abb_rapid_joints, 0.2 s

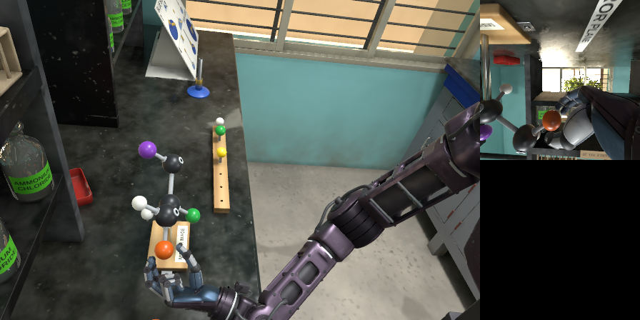R joints 20 13 -59 68 -88 -70 -18, 535 -119 160, 55 -58 60, 84 36 -42, 41, tips 12 13 104, 20 67 105, 5 66 105, -8 35 49, -18 34 45. Torso joints 872. Base. Camera 466 238 727, -6 -75 -66, -99 -4 13
MoveAbsJ [20.0,13.0,-59.0,68.1,-88.1,-69.9,-17.9], vmax, fine, tool0;
g_MoveTo 41.1;
Set_thumb [12.5,12.5,104.0];
Set_index [20.4,66.7,105.4];
Set_middle [4.9,65.9,105.4];
Set_ring [-8.2,34.9,48.8];
Set_little [-18.4,34.1,44.5];
Set_torso [872.2];
Set_base [0.0,0.0,0.0];

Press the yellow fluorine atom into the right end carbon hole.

MoveAbsJ [16.6,13.4,-56.8,77.3,-82.1,-68.1,-21.6], vmax, fine, tool0;
g_MoveTo 42.2;
Set_thumb [12.6,11.4,104.0];
Set_index [20.4,67.2,105.4];
Set_middle [4.9,66.6,105.4];
Set_ring [-8.2,34.3,53.1];
Set_little [-17.9,33.7,48.4];
Set_base [0.0,-0.1,0.0];
